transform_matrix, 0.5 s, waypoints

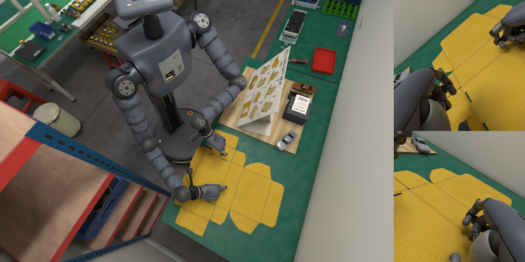R 583 -205 809, 1 38 -92, 76 59 26, 29, tips 16 16 107, 16 78 107, 6 43 75, -10 40 66, -22 39 59. L 472 -83 867, 9 -4 -100, -97 -21 -7, 30, tips 16 -16 107, 16 -78 108, 6 -43 74, -10 -40 66, -22 -40 60. Base. Camera 648 -331 1815, -32 25 -91, 72 70 -6
right matrix: -0.644 0.765 0.010 0.583 0.708 0.592 0.385 -0.205 0.288 0.255 -0.923 0.809; gripper: 0.029; thumb: 0.016 0.016 0.107; index: 0.016 0.078 0.107; middle: 0.006 0.043 0.075; ring: -0.010 0.040 0.066; little: -0.022 0.039 0.059
left matrix: 0.210 -0.974 0.085 0.472 -0.976 -0.215 -0.044 -0.083 0.062 -0.074 -0.995 0.867; gripper: 0.030; thumb: 0.016 -0.016 0.107; index: 0.016 -0.078 0.108; middle: 0.006 -0.043 0.074; ring: -0.010 -0.040 0.066; little: -0.022 -0.040 0.060
base: 0.000 0.000 0.000

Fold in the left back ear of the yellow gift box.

right matrix: -0.646 0.764 0.008 0.583 0.703 0.591 0.395 -0.206 0.297 0.260 -0.919 0.797; gripper: 0.031; thumb: 0.011 0.014 0.107; index: 0.015 0.078 0.107; ring: -0.010 0.041 0.066; little: -0.021 0.039 0.059
left matrix: 0.543 -0.840 -0.015 0.486 -0.840 -0.542 -0.026 -0.022 0.014 0.027 -1.000 0.853; gripper: 0.029; thumb: 0.016 -0.015 0.106; middle: 0.006 -0.043 0.075; little: -0.021 -0.040 0.060
